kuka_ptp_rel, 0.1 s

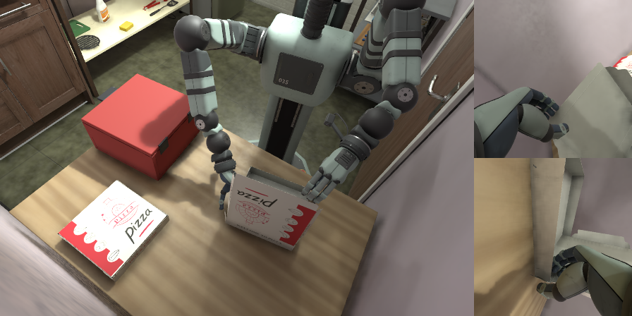R joints 123 14 21 106 -18 20 -114, 581 -52 33, 74 -4 -67, 4 100 0, 30, tips 12 18 105, 17 61 105, 4 61 105, -10 62 102. L joints 162 -8 -14 112 -37 12 -4, 571 126 262, 38 -28 -88, -86 25 -45, 26, tips 13 -20 105, 17 -59 105, 3 -58 105, -11 -59 102. Torso joints 625. Base. Camera 939 41 800, -57 -14 -81, -35 93 8

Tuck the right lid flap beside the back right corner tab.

R: PTP_REL {A1 0.00, A2 -0.23, A3 0.02, A4 -0.22, A5 0.36, A6 -0.32, A7 0.37}
R: GRIP(30.5)
L: PTP_REL {A1 -0.87, A2 -0.08, A3 0.71, A4 -1.84, A5 2.21, A6 -0.36, A7 4.99}
L: GRIP(26.7)
